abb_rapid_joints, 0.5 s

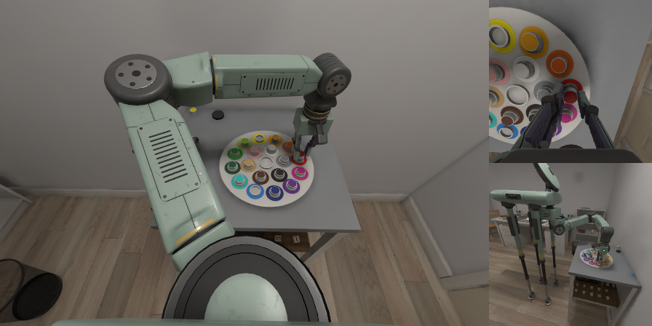R joints -36 106 89 114 75 85 98, 635 -169 851, 0 0 -100, 8 -100 0, 24. Torso joints 603. Base. Head 1 53. Camera 230 1 1324, 60 1 -80, 2 -100 0
MoveAbsJ [-36.0,106.1,88.7,114.4,74.7,84.7,97.5], vmax, fine, tool0;
g_MoveTo 23.8;
Set_torso [602.6];
Set_base [0.0,0.0,0.0];
Set_head [0.9,53.0];

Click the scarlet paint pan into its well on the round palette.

MoveAbsJ [-35.3,103.8,92.3,114.6,78.0,82.5,97.1], vmax, fine, tool0;
g_MoveTo 0.0;
Set_base [0.0,0.1,0.0];
Set_head [0.8,53.0];
